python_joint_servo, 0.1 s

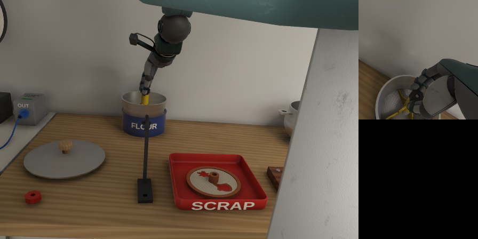R joints -2 67 101 -28 26, 630 44 130, 9 26 -96, 95 -32 1, 21, tips 13 30 124, 24 64 125, 7 68 125. Torso joints 901. Camera -205 274 384, 86 -36 -37, -36 -93 9
arm.servo_j([-0.027, 1.166, 1.761, -0.487, 0.446])
arm.gripper.move(0.021)
arm.move_thumb(0.013, 0.030, 0.124)
arm.move_index(0.024, 0.064, 0.125)
arm.move_middle(0.007, 0.068, 0.125)
torso.move(0.901)

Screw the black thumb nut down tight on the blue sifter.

arm.servo_j([-0.009, 1.226, 1.823, -0.751, 0.805])
arm.gripper.move(0.006)
arm.move_thumb(0.018, 0.049, 0.118)
arm.move_index(0.022, 0.057, 0.123)
arm.move_middle(0.006, 0.057, 0.121)
